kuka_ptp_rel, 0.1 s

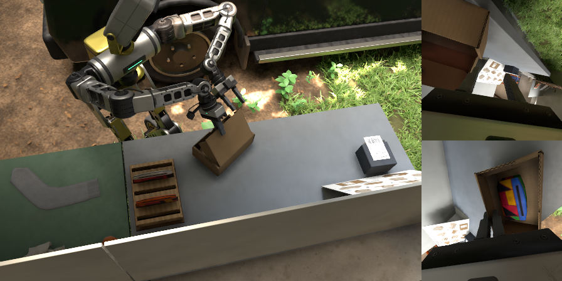R joints 116 0 -106 76 83 -73 -11, 557 59 949, 59 -2 -81, -81 1 -59, 7. L joints 101 69 -112 136 18 -64 96, 492 239 897, 90 -1 -43, -3 100 -9, 55. Torso joints 272. Base. Camera 993 -538 2146, -32 39 -87, 72 70 5

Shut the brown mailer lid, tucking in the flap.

R: GRIP(0.0)
L: PTP_REL {A1 1.52, A2 -0.15, A3 0.37, A4 -3.24, A5 7.77, A6 2.20, A7 -4.64}
L: GRIP(70.1)
